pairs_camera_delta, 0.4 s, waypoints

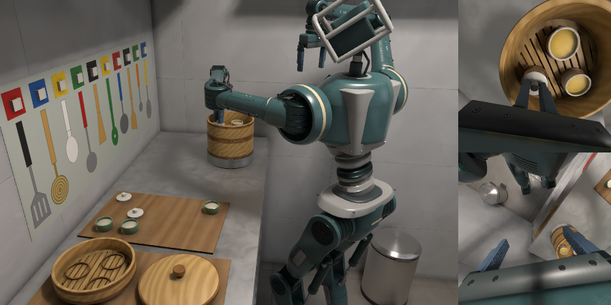R 314 -330 1363, -1 91 41, -80 24 -55, 110. L -46 -146 1582, -1 91 41, 68 30 -66, 19. Base. Camera 711, 1 -91 -41

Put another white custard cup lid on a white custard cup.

R: position x=+0 y=+0 z=+0 | L: position x=+0 y=-9 z=-4 grip=+6 | base forward=+0 left=+0 turn_left=+0.0
